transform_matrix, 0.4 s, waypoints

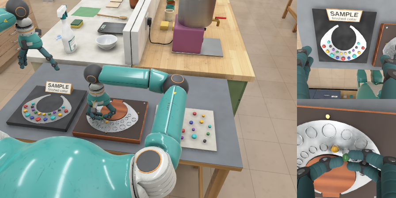R 416 31 47, 0 0 -100, -12 99 0, 5, tips 0 -13 129, 12 11 131, -12 8 130. L 500 304 231, 0 0 -100, 0 -100 0, 126, tips 0 75 145, 12 -74 147, -12 -74 147. Base. Camera -206 -265 757, 73 11 -67, 15 -99 0
right matrix: -0.992 -0.123 0.003 0.416 -0.123 0.992 0.005 0.031 -0.004 0.004 -1.000 0.047; gripper: 0.005; thumb: 0.000 -0.013 0.129; index: 0.012 0.011 0.131; middle: -0.012 0.008 0.130
left matrix: 1.000 0.000 0.000 0.500 0.000 -1.000 0.000 0.304 0.000 0.000 -1.000 0.231; gripper: 0.126; thumb: 0.000 0.075 0.145; index: 0.012 -0.074 0.147; middle: -0.012 -0.074 0.147
base: 0.000 0.000 0.000

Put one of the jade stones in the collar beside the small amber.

right matrix: -0.992 -0.123 0.003 0.415 -0.123 0.992 0.004 0.031 -0.003 0.004 -1.000 0.035; gripper: 0.003; thumb: 0.000 -0.012 0.129; index: 0.012 0.009 0.130
left matrix: 1.000 0.000 -0.001 0.500 0.000 -1.000 0.000 0.304 -0.001 0.000 -1.000 0.231
